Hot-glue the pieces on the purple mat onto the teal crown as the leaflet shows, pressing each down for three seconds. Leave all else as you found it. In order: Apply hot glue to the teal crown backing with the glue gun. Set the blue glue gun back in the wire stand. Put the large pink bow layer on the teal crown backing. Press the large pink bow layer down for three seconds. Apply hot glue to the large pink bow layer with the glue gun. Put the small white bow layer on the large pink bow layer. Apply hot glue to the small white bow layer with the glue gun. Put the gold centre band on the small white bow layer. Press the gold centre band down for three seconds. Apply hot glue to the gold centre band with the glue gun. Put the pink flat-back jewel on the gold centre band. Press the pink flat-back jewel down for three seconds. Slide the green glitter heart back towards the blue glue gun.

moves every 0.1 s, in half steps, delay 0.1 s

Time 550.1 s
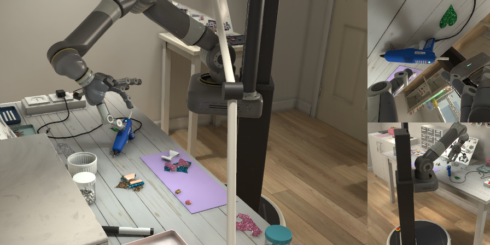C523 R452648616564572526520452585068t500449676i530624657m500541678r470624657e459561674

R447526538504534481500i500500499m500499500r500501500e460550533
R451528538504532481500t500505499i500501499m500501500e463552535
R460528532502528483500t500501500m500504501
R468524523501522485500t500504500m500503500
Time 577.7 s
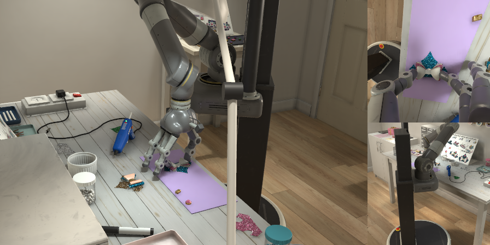C523 R500671581499600499421499439051t500461675i530601673m500536678r470601673e470554662

hold
hold
hold
hold
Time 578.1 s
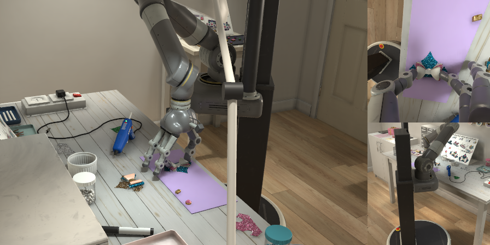C523 R500671581499600499421499439051t500461675i530601673m500536678r470601673e470554662

hold
hold
hold
hold
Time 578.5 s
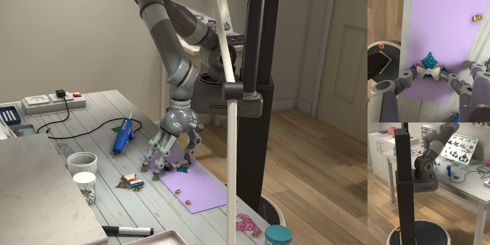C523 R500671581499600499421499439051t500461675i530601673m500536678r470601673e470554662

hold
hold
hold
hold
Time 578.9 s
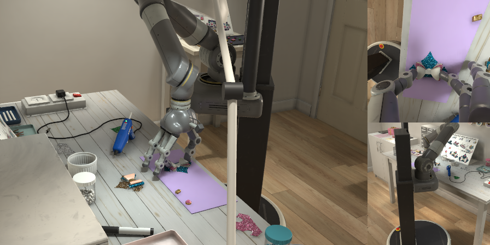C523 R500671581499600499421499439051t500461675i530601673m500536678r470601673e470554662

hold
hold
hold
hold
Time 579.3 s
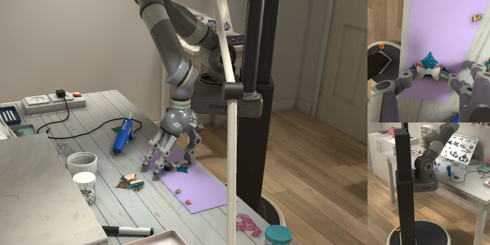C523 R500671581499600499421499439051t500461675i530601673m500536678r470601673e470554662

hold
hold
R500496500
R500490500e497502505
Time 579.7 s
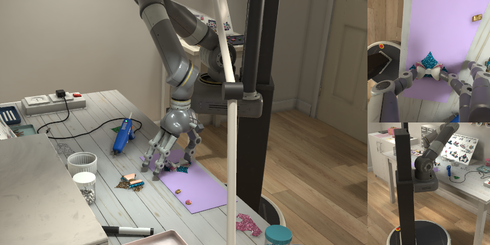C523 R500671581499600499421499439051t500461675i530601673m500536678r470601673e470554662

R500486500
R500486502
R502490500
R500496500
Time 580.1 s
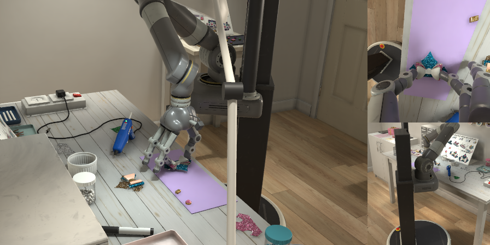C523 R500669581499600499421499439051t500461675i530601673m500536678r470601673e470554664

hold
hold
R500506500
R500512500
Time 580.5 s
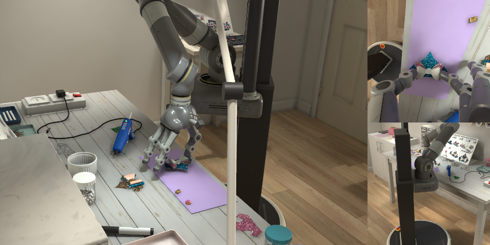C523 R500668581499600499421499439051t500461675i530601673m500536678r470601673e470554664

R500514500
R500512500
hold
R500502502t500504500m500495499
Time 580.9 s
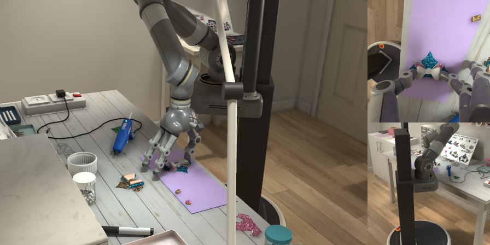C523 R500671581499600499421499439051t500461675i530601673m500536678r470601673e469555663

Rt500501500m500498500
Rt500499500m500501500
Rt500498500m500502500
Rt500496500m500503500
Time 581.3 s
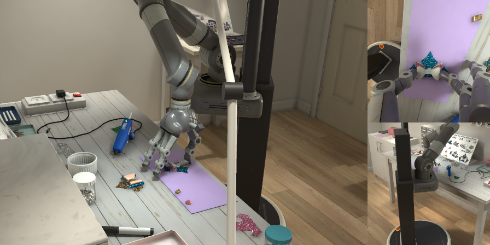C523 R500671581499600499421499439053t500461676i530601673m500537678r470601673e469555663

Rt500495500m500504500
R500500500
Ri500508496m500503500r500508496
Ri500515491m500502500r500514491
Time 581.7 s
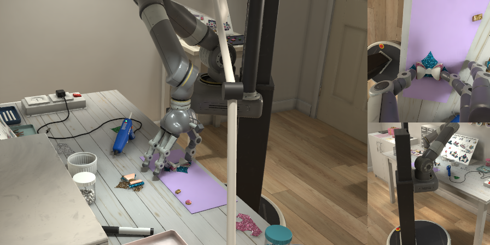C523 R500671581499600499421499439060t500457675i530601673m500540678r470601673e469555663

Ri500516489m500502500r500518488
R500496500i500513490r500515489
R500480500i500511492
R500462500i500508494r500507495
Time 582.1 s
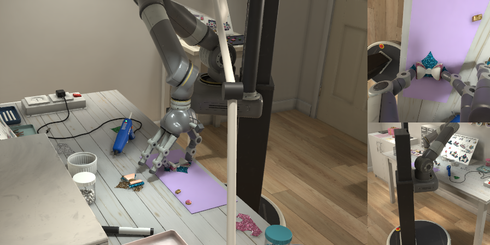C523 R500671581499600499421499439063t500455675i530616664m500542678r470617663e469555663

R500450500i500505496
R500444500e510480518
R500448500
R500460500i500502498
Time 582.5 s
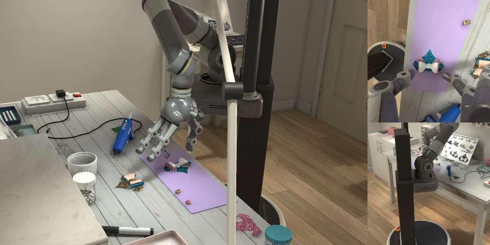C523 R500660581499600499421498439064t500455675i530623658m500542678r470624657e472550667

R500478500
Ri500504496
hold
hold
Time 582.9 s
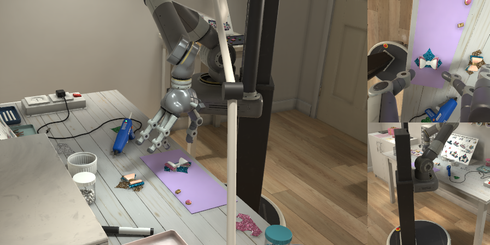C523 R500655581499600499421499439064t500455675i530622659m500542678r470624657e473548669

R492500508503514503500t500502500i500502498m500497500
R479500517504532509500t500505500i500501499m500492499r500498502
R467500526507548515500t500502500i500503497m500497500r500500499
R456498530510560518500t500507500i500501499m500491499r500498502e527480494
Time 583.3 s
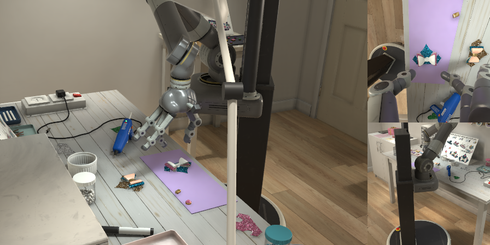C523 R497655584494600502412496453057t500458675i530621661m500538677r470624658e475546669

R452494533515566519500t500499500i500505496m500503501r500501499e524486488
R449490536516570517500r500504496e523492483
R448486534518572516500r500503497e518498480
R446482535522572514500i500502498r500503497e509504475
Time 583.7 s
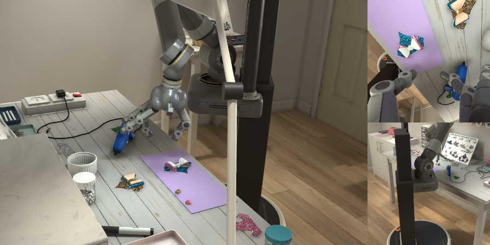C523 R486653592487597518401486503057t500458676i530624658m500539678r470622659e481542667

R446480533525570511500r500504496e500512473
R444480535524570507500e492518475
R444480535526570505500e483522481
R442478535525570503500
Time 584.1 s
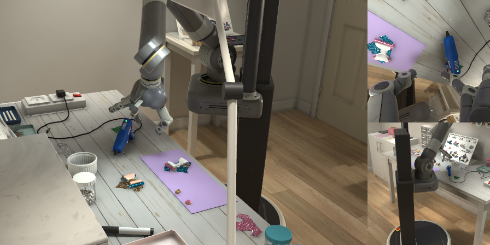C523 R474649600497592540418475551059t500457675i530625657m500540678r470622660e481544663

R442480535526572498500
R441480538525572494500
R441486540524570490500
R441490540522570489500e451542509
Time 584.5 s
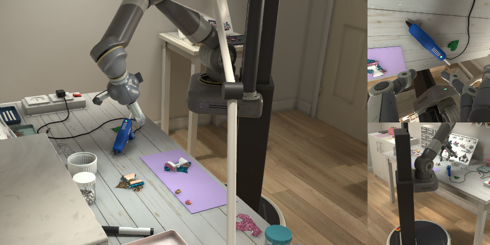C523 R462644608525582551456463582059t500457675i530625657m500540678r470622660e476550660

R439498540521570485500e445548519
R440506542519572483500e443548527
R442520544516572480500
R443534546514570478500
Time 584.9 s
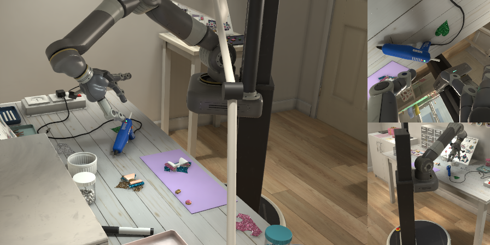C523 R450643617560571538500452588059t500457675i530625657m500540678r470622660e464559664

R446548543510566479500
R453552537508560482500
R464544531505546485500
R476530520500530490500
